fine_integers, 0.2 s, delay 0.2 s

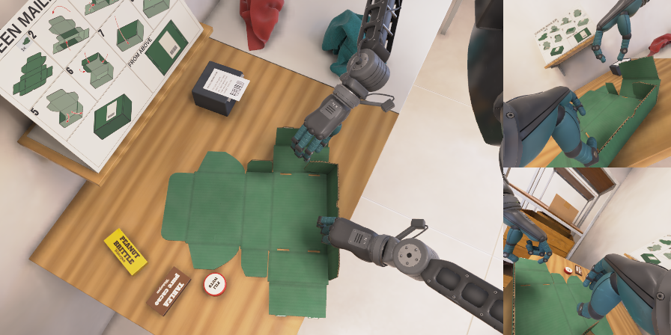R 330 59 190, 23 32 -92, 57 72 40, 33, tips 15 23 124, 21 71 125, 4 73 125, -12 73 122. L 252 226 117, 29 -17 -94, -92 23 -33, 30, tips 16 -16 112, 16 -78 113, 6 -44 74, -10 -40 66. Base. Camera 346 551 1138, 11 -41 -91, -98 -18 -4
32983,5925,19021,9685,28052,5887,3336,1510,2349,12408,2093,7058,12497,417,7311,12484,-1246,7348,12186,25245,22624,11684,-18077,23585,-4803,2965,1603,-1618,11245,1604,-7788,11299,617,-4378,7359,-995,-4013,6561,0,0,0

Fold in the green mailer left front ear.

30173,6954,17767,13086,27065,3803,3762,1508,2020,12399,2092,7349,12521,415,7265,12445,-1248,7414,12186,24068,26149,11734,-15348,23595,-6871,2325,1657,-2354,10596,1717,-7047,10637,618,-4377,7181,-994,-4021,6391,-15,8,-3
